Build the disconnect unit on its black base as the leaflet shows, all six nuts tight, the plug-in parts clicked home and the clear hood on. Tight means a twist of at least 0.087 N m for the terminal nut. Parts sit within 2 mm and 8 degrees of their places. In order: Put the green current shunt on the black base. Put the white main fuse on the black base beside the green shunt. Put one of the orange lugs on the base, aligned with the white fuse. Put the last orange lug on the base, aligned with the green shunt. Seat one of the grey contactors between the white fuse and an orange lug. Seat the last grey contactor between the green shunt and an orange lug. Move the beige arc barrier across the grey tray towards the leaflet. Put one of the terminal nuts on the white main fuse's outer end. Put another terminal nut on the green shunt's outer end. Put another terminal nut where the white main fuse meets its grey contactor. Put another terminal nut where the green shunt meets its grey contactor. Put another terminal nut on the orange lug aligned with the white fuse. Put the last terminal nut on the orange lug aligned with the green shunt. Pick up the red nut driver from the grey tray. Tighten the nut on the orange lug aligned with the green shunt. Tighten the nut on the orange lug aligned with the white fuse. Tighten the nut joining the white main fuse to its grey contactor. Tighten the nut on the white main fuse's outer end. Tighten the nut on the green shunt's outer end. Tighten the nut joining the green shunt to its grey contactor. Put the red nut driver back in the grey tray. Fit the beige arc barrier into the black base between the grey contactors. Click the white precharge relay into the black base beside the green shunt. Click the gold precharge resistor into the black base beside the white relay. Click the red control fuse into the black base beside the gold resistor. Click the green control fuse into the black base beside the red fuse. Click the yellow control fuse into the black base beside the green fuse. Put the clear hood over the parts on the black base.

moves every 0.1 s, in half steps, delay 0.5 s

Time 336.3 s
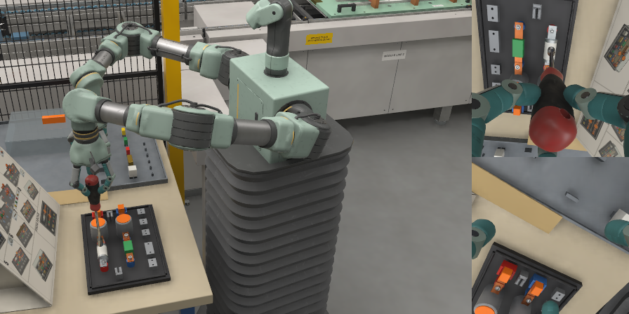C533 R397748632500600499597500526104t500440647i551530647m448530647e421682699 L415723548500600500456500410024t500521645i518493644m485488644e481661522

L510510479500346500500
L509522482500368500500
L507530486500396500500
L506528491500436500500
hold
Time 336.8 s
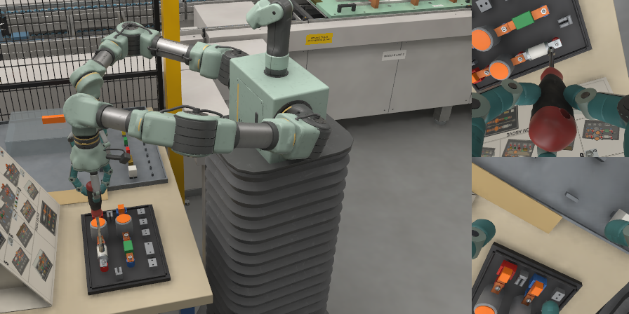C533 R397748632500600499597500526104t500440647i551530647m448530647e421682699 L416724544500600500558500419025t500521645i518493644m485487644e483663518

L504504499501488502500
hold
hold
hold
hold
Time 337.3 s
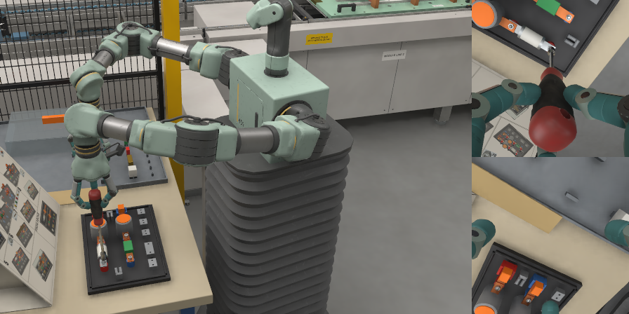C533 R397748632500600499597500526104t500440647i551530647m448530647e421682699 L417728541500600500598500479025t500521645i518493644m485487644e483666516

L502498499
L500500500
L500506500
L503512501500508500500
L504510499500546500500
L504506499500592500500
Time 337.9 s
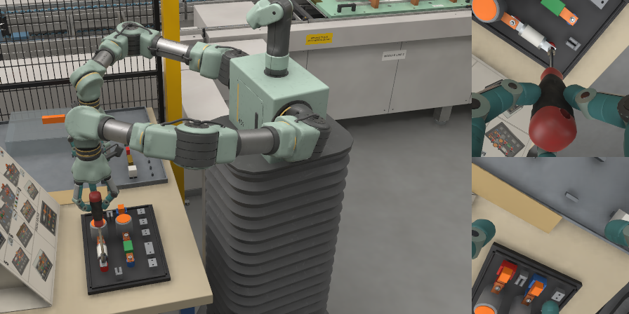C533 R397748632500600499597500526104t500440647i551530647m448530647e421682699 L417729541500600500599500484025t500521645i518493644m485487644e484667515

L503500498500630500500
L504498499500648500500
L504498499500654500500
L504498499500656500500
L504498499500656500500
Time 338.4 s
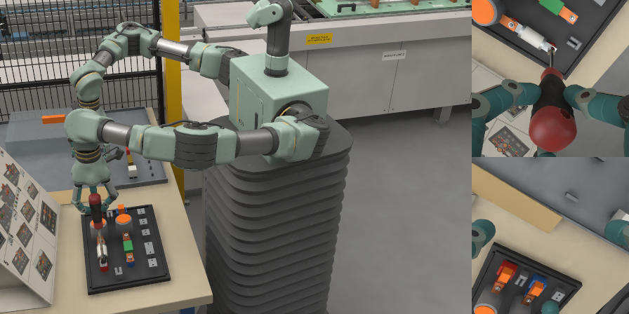C533 R397748632500600499597500526104t500440647i551530647m448530647e421682699 L417731541500600500594500467024t500521645i518493644m485487644e483668515

L504498499500656500500
L504498499500656500500
L504496499500656500500
L506496498501656502500
L505496497501656502500
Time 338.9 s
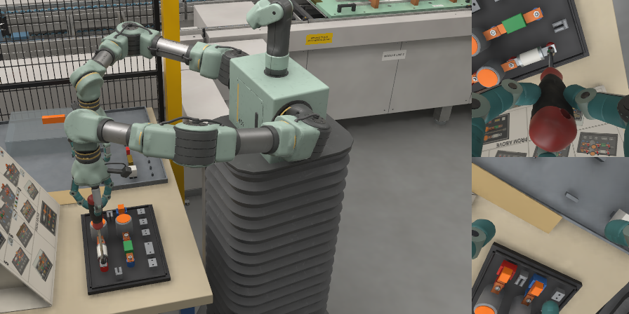C533 R397748632500600499597500526104t500440647i551530647m448530647e421682699 L417731541501600500521500402024t500521645i518493644m485487644e483666516

L506496498501656502500
L504496499500656500500
L504496499500656500500i479512487
L504496499500656500500
L503496498501656502500
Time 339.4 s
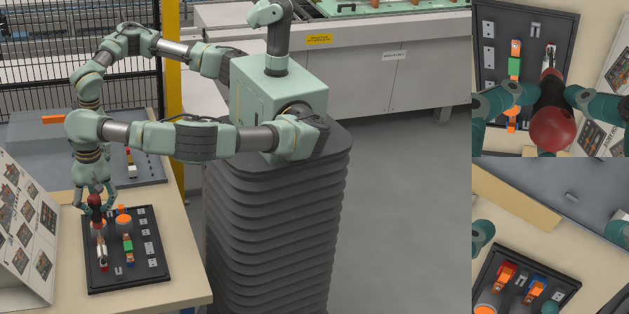C533 R397748632500600499597500526104t500440647i551530647m448530647e421682699 L417731541500600500425500434024t500521645i518493644m485487644e483665517

L504496499501656502500
L504496499501656502500
L504496499500656500500
L504496499500656500500
L503496501500658500500
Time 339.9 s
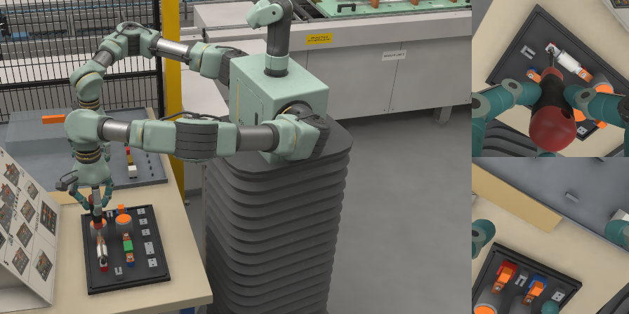C533 R397748632500600499597500526104t500440647i551530647m448530647e421682699 L417731541501600500405501532025t500521645i518493644m485487644e483664517

L504496499500656500500
L504496499501656502500
L503496498501656502500
L503496498500646500500
L504492499500596500500
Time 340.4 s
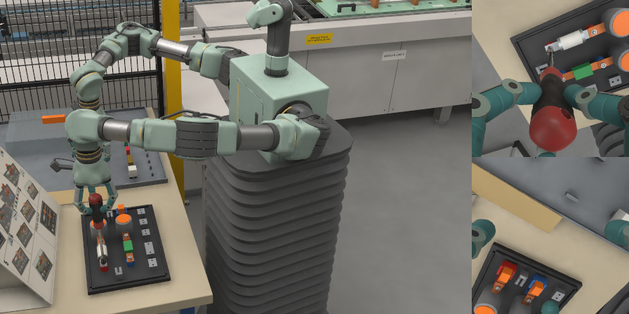C533 R397748632500600499597500526104t500440647i551530647m448530647e421682699 L417731541500600500481500598025t500521645i519493644m485487644e484663517

L504486499500532500500
L504486499500452500500
L504490499500392500500
L504496499500356500500
L504498499500342500500
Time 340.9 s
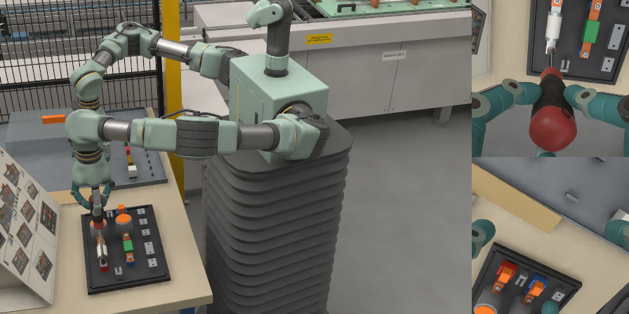C533 R397748632500600499597500526104t500440647i551530647m448530647e421682699 L417731541500600500568500574025t500521645i519493644m485487644e484663517

L504498499500338500500
L504496499500336500500t500482490i478510487m520516486
L504496499500334500500
L504496499500334500500
L504498499500336500500
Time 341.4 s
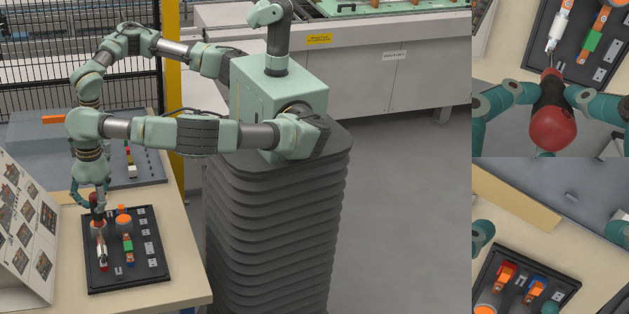C533 R397748632500600499597500526104t500440647i551530647m448530647e421682699 L417730541500600500521500598024t500521645i519494644m486487644e484662518

L504498499500336500500
L504498499500336500500
L504496499498334501500
L503496498498334501500
L503496501498336501500
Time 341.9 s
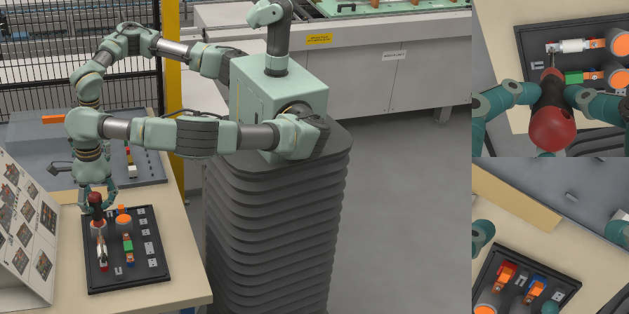C533 R397748632500600499597500526104t500440647i551530647m448530647e421682699 L417730541500600500421500562024t500521644i518493644m486487644e484663517

L503496501500336500500
L503498501500336500500
L504498499500334500500
L504498499500334500500
L504498499500334500500
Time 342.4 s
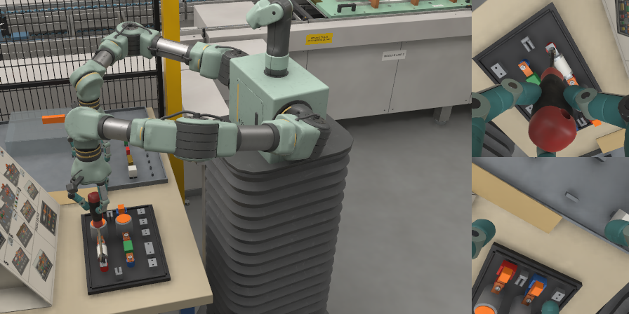C533 R397748632500600499597500526104t500440647i551530647m448530647e421682699 L417730541500600500410500456024t500521644i518493644m486487644e484664517

L504496499501336502500
L504496499500336500500
L503496498500336500500
L504498499500334500500
L504498499500342500500
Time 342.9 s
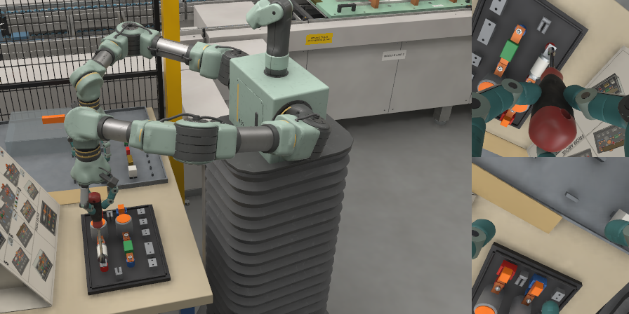C533 R397748632500600499597500526104t500440647i551530647m448530647e421682699 L417730541501600500500500400024t500521644i518493644m486487644e483665516

L504498499500384500500
L504498499500434500500
hold
hold
hold
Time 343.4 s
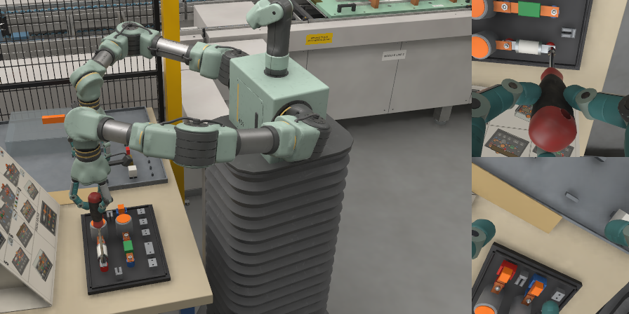C533 R397748632500600499597500526104t500440647i551530647m448530647e421682699 L417730541500600500584500446024t500521644i518493644m486487644e483667516

Lt500482491m519517485
hold
L501498502
L501500502500498500500
L501504502
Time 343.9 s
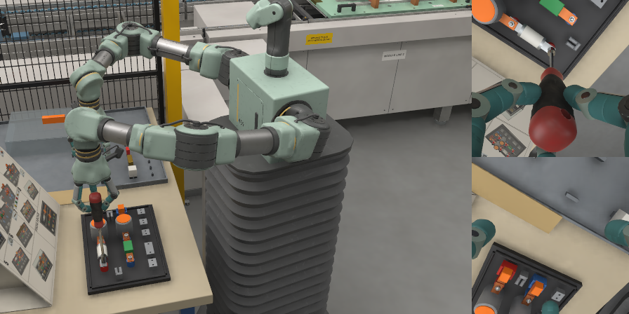C533 R397748632500600499597500526104t500440647i551530647m448530647e421682699 L417730541500600500598500483024t500521644i518493644m486487644e483668515

L503504501500524500500
L503502501500570500500
L504502499500614500500
L503502498500642500500
L503502498500652500500
L503502498500656500500
L504502499500656500500
